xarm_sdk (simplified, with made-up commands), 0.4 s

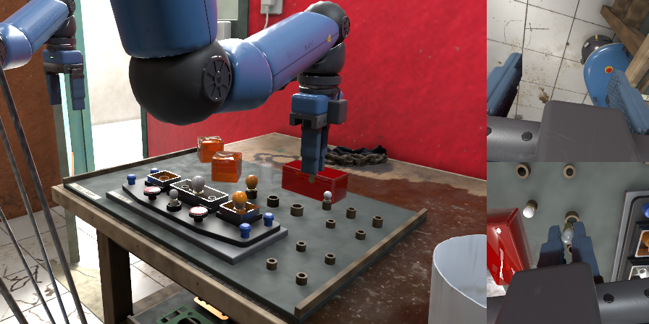R 479 -199 108, 1 0 -100, -100 -4 -1, 13. L 406 444 145, 0 0 -100, 0 -100 0, 94. Base. Camera -122 -510 320, 76 58 -30, 61 -79 3
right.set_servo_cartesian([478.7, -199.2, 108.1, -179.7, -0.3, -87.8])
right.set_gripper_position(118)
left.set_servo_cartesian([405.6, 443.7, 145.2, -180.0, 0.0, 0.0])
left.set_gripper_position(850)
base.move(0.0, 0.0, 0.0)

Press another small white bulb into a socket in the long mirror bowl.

right.set_servo_cartesian([411.4, -124.7, 107.7, -180.4, 0.0, -92.1])
right.set_gripper_position(0)
left.set_servo_cartesian([405.4, 443.6, 145.5, -180.0, 0.0, 0.0])
